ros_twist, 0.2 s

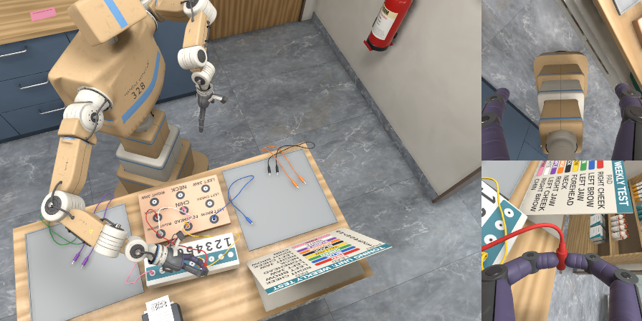R 533 -596 203, 85 10 -51, 49 -49 72, 5, tips 0 -11 129, 0 10 130. L 347 -18 187, 0 0 -100, 0 -100 0, 126, tips 0 75 146, 0 -74 147. Base. Camera 655 -785 1310, -10 47 -88, 96 26 3

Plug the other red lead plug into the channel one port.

right_twist: {linear: {x: 0.124, y: 0.187, z: -0.017}, angular: {x: 1.40, y: -0.35, z: -0.87}}
right_gripper: {position: 0.000}
right_thumb: {thumb_x: 0.000, thumb_y: 0.000, thumb_z: 0.000}
right_index: {index_x: 0.000, index_y: 0.000, index_z: 0.000}
left_twist: {linear: {x: -0.001, y: 0.002, z: 0.001}, angular: {x: 0.00, y: 0.00, z: 0.00}}
left_gripper: {position: 0.126}
left_thumb: {thumb_x: 0.000, thumb_y: 0.000, thumb_z: 0.000}
left_index: {index_x: 0.000, index_y: 0.000, index_z: 0.000}
cmd_vel: {linear: {x: 0.000, y: 0.000}, angular: {z: 0.00}}
